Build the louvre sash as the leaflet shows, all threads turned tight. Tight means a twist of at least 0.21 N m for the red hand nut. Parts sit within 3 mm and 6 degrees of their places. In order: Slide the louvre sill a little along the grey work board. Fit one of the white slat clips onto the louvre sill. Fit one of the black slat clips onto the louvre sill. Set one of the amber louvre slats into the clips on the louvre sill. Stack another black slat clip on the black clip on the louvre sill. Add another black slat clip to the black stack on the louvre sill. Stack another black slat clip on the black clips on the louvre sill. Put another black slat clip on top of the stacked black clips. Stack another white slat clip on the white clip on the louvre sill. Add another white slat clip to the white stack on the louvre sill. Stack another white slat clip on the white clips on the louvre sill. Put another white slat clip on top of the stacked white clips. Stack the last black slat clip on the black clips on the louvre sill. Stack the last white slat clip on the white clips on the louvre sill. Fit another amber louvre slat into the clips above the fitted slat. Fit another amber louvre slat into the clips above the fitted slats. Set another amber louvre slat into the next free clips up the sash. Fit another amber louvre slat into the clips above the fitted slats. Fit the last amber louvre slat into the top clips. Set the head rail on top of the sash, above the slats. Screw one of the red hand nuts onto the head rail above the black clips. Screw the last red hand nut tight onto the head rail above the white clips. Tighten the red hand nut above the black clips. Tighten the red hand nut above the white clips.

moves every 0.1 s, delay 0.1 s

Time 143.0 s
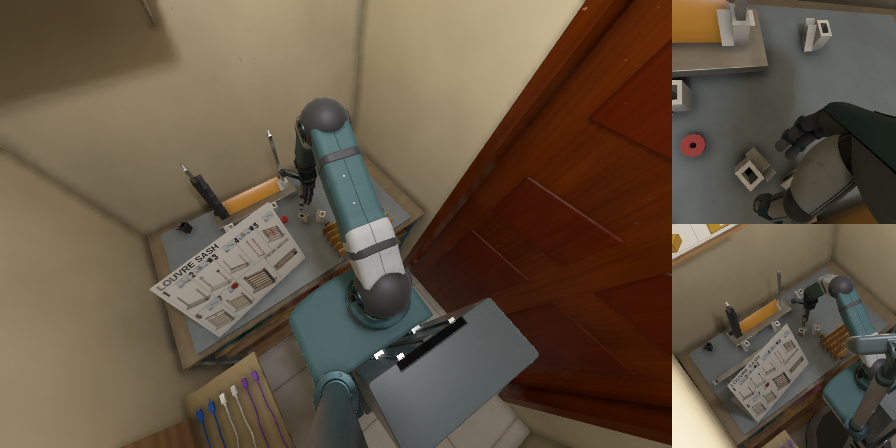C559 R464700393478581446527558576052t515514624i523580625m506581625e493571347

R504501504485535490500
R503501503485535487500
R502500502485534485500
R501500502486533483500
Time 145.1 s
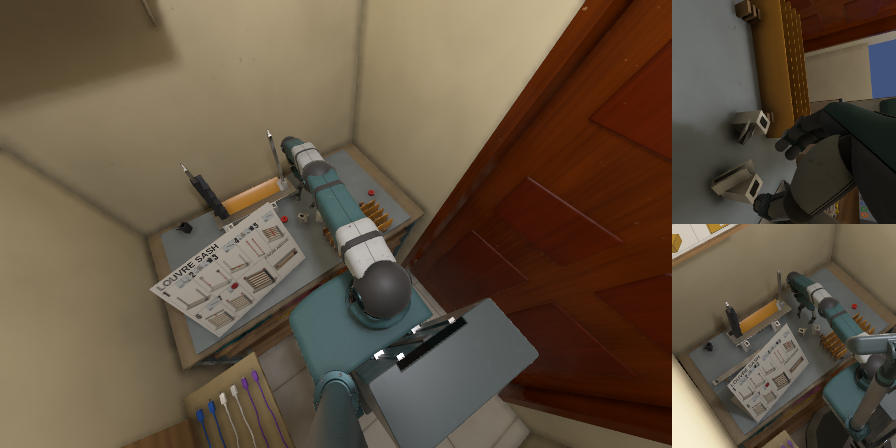C559 R465701396473585454586500449052t515514624i523580625m506581625e486620357

R494525487499497501500
R494522489499497500500
R493518491500498500500
R494515492500498500500
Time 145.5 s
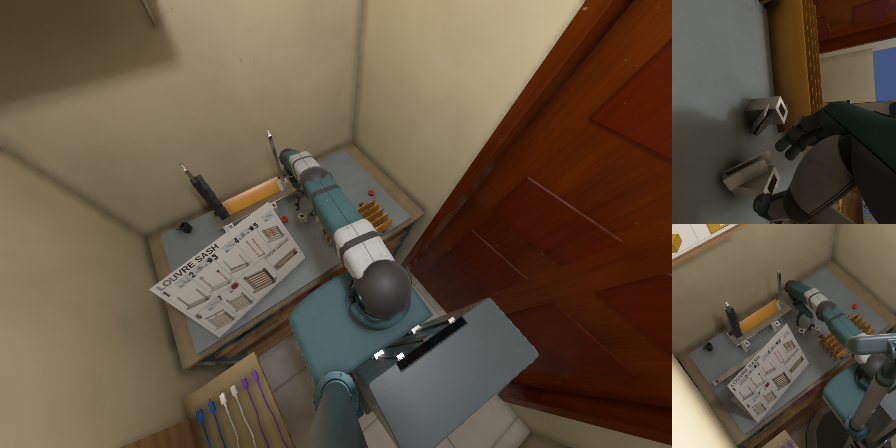C559 R463711391475584452589500453052t515514624i523580625m506581625e484624355

R495513493500498500500t500506500i500494500m500494500
R497508496t500512500i500488500m500488500
R499504498t500512500m500488500
Rt500510500i500491500m500493500
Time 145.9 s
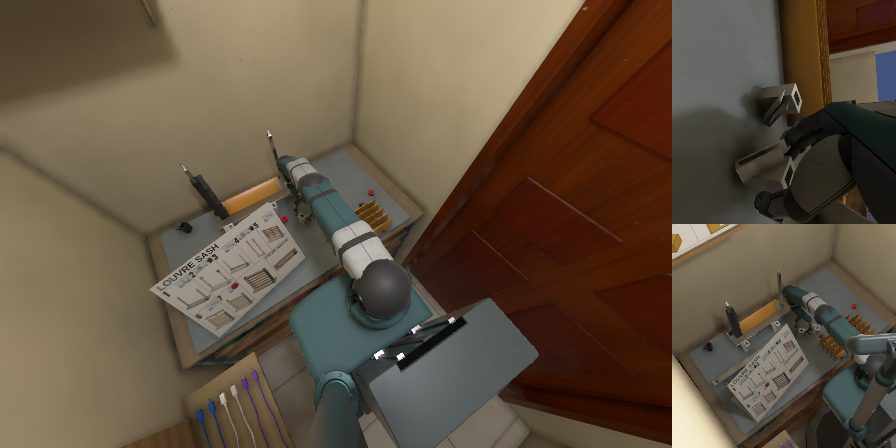C559 R461716388476584451590500456042t515518624i523575625m506575625e483628354

Rt500502500i500499500m500499500
Rt501506499i500498500m500498499
Rt501511498i499496499m500495498
R500498500
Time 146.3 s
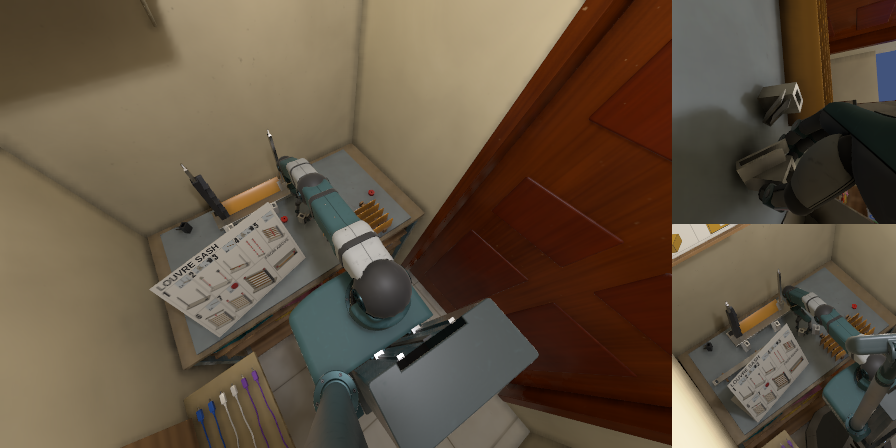C559 R461717388476584451590500456030t515525624i524569625m506569625e483628354

R501487498t501512497i499493498m500493498
R503473495i500492498
R508460487m500493498
R513453479
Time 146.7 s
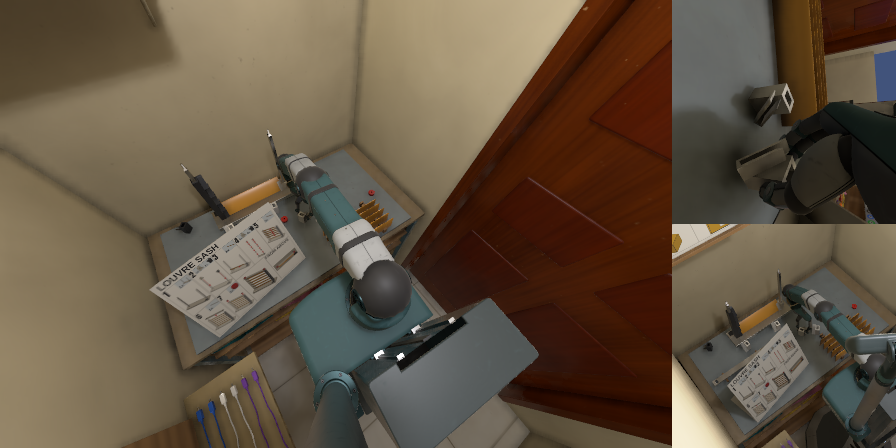C559 R461712387476584451590500456028t515526624i523568625m506568625e482619355

R516448473
R517445470500500500500
R518444468
R518443468
